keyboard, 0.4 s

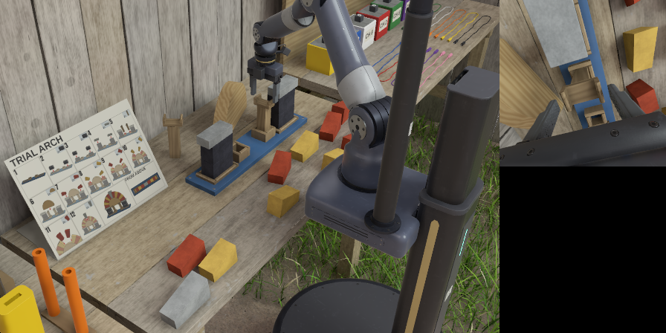R 57 1016 1792, 0 100 0, 81 0 -59, 78. Base. Camera 1197, 0 59 81, 100 -1 0

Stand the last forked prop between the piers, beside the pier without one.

> a45 r47 s14 q6 z3
